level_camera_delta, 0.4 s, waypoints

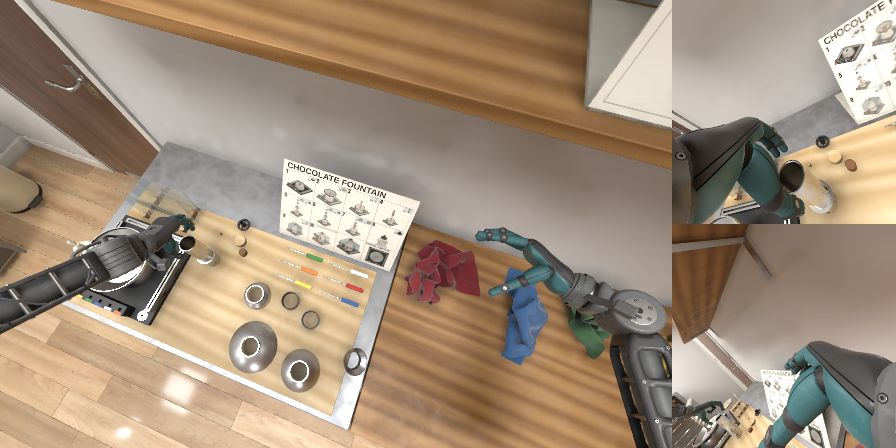R 308 561 141, -94 34 -1, -2 -1 100, 96, tips 15 -12 123, 21 106 124, 4 106 125, -13 107 122. L -428 763 253, 0 100 0, -9 0 -100, 68, tips 15 -5 125, 24 -88 125, 7 -88 125, -10 -40 66. Base. Head 0 68. Camera 986, 0 93 37, 100 0 0

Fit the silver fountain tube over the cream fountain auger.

R500500500t500500500 L501529499500500500499t500500500i500500500m500500500r500500500 B500500500 E499500
